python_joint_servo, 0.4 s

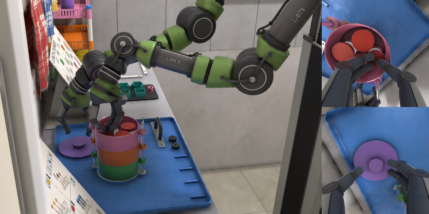R joints -12 29 50 -20 -44 -148, 683 -119 70, 0 0 -100, -98 17 0, 50, tips 0 -34 145, 12 33 147, -12 33 147. L joints -24 20 81 -33 -77 -125, 602 48 165, 1 0 -100, 87 50 1, 5, tips 0 11 145, 12 -11 146, -12 -11 146. Torso joints 756. Base. Camera 660 1103 761, -18 -87 -45, -98 19 2
right.servo_j([-0.209, 0.513, 0.878, -0.352, -0.761, -2.580])
right.gripper.move(0.050)
right.move_thumb(0.000, -0.034, 0.145)
right.move_index(0.012, 0.033, 0.147)
right.move_middle(-0.012, 0.033, 0.147)
left.servo_j([-0.425, 0.342, 1.421, -0.570, -1.337, -2.181])
left.gripper.move(0.005)
left.move_thumb(0.000, 0.011, 0.145)
left.move_index(0.012, -0.011, 0.146)
left.move_middle(-0.012, -0.011, 0.146)
torso.move(0.756)
base.move(0.000, 0.000, 0.000)

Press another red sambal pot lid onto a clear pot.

right.servo_j([-0.209, 0.507, 0.895, -0.350, -0.771, -2.584])
left.servo_j([-0.429, 0.336, 1.467, -0.561, -1.380, -2.201])
left.gripper.move(0.000)
left.move_thumb(0.000, -0.002, 0.139)
left.move_index(0.012, -0.001, 0.142)
left.move_middle(-0.012, 0.000, 0.142)
torso.move(0.755)
